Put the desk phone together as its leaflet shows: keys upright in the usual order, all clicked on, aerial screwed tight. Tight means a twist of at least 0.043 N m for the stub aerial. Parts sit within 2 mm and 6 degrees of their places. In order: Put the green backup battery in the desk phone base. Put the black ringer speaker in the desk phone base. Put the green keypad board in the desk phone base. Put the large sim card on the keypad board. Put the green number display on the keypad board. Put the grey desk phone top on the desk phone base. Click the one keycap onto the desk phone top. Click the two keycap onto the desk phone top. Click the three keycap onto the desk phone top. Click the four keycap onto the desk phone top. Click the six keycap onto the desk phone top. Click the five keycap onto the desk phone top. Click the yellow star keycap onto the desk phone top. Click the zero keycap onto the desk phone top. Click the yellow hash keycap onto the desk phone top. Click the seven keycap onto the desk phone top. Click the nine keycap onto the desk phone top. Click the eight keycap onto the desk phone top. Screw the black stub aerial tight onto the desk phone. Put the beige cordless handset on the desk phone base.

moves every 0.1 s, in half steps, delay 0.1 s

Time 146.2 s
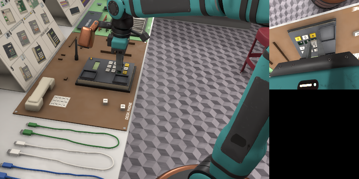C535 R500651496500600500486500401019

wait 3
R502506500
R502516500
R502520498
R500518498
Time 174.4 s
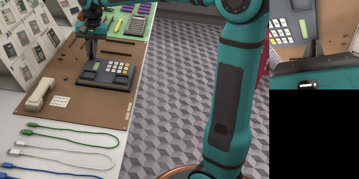C535 R473653517500600500402499521014

R500502494500626500500
R498502494498626500500
R498502494498626500500
R498502494498624500500
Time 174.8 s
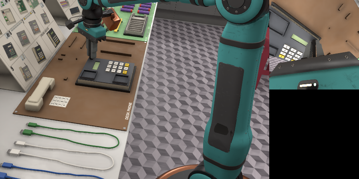C535 R473653517500600501440499580014

R498502494498624500500
R498502496498626500500
R498502496498624500500
R498502496500594502500
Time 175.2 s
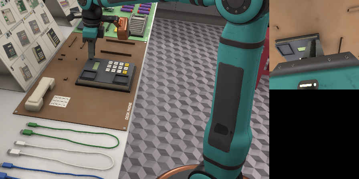C535 R473653517501600501527499596014

R498502498500550502500
R498502498
hold
hold
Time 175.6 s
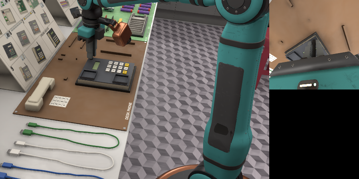C535 R473653517500600501547499588014

R498502498500500500510
hold
hold
hold
R502496498500486502500
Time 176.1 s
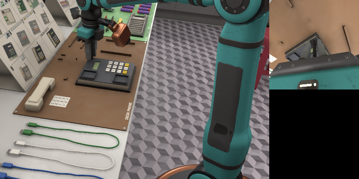C535 R472654517500600500547499588024

R502496498500446500500
R502496498500404500500
R500498498500382500500
R500498498500376500500
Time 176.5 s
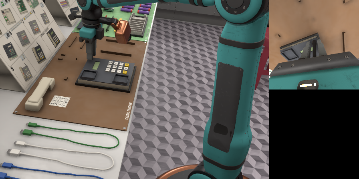C535 R472654517500600500518500598024

R500498498500376500500
R502496498500374500500
R502498500500374500500
R502498500502376500500
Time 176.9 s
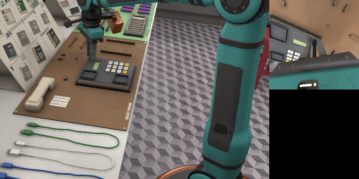C535 R472654517500600500433501574024

R500498498502376502500
R500496498500376502500
R502496498500376500500
R502498498500376500500
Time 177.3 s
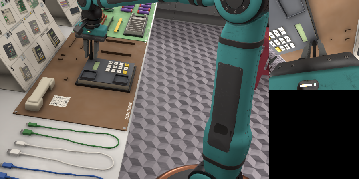C535 R472654517500600500401500512024

R502498498500376500500
R500498498500376502500
R500498500500376502500
R502498498500376500500
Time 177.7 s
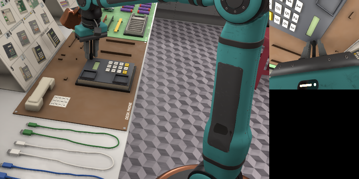C535 R472654517500600500423500436024

R502498498500376500500
R502496498500374500500
R502496500500374500500
R502498498500376500500
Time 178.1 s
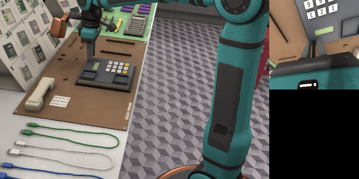C535 R472654517500600501505501400024

R500498498498376500500
R500498498498376500500
R500498500500376498500
R502498498500390498500
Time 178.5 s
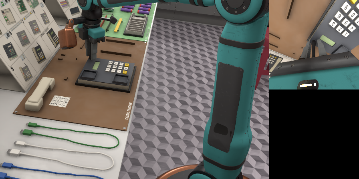C535 R472654517500600500577500436024

R502498498500430500500
R500496498500470500496
hold
R500498498500500500496
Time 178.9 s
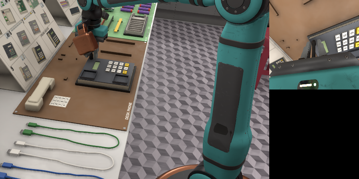C535 R472654517500600500596500472020

hold
R502498498500502500496
hold
R502496498500500500496
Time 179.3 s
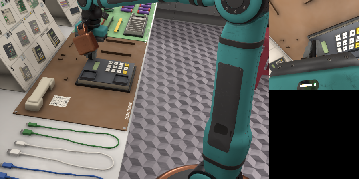C535 R472654517500600500596500472015

R502496498500500500500
R502496500500514500496
R502496498500554500500
R500498498500594500500
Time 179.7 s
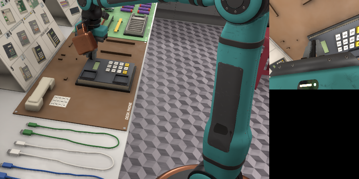C535 R472654517500600500592500460014

R500498498500618500500
R502498498500624500500
R502498498500624500500
R502498498500624500500
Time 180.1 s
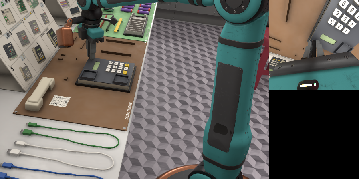C535 R472654517500600500545500411014

R502498498500624500500
R502498498502626500500
R502498498502624500500
R502498496500624500500
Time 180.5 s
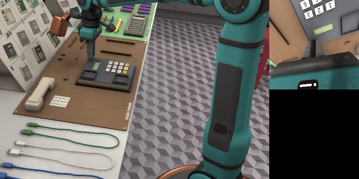C535 R472654517500600500456500410014

R502498496500624500500
R502498496500626500500
R502498496500624500500
R502498496500624500500
